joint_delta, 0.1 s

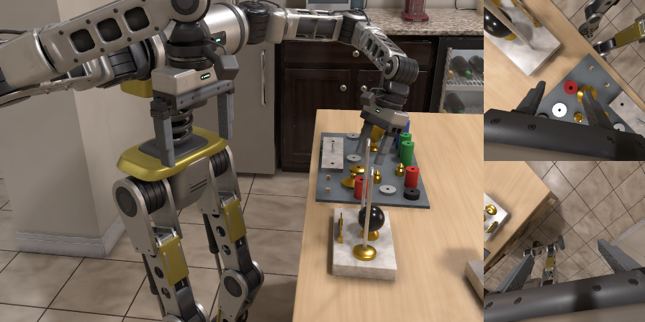R joints 115 66 -90 104 -74 109 -139, 393 -320 366, 0 0 -100, 0 -100 0, 110. L joints 76 61 -87 103 -80 77 -79, 402 239 139, -14 -29 -95, -89 46 -1, 64. Torso joints 464. Camera 886 -790 668, -59 68 -44, 76 65 -3

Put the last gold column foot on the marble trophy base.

L436584508479586469381500
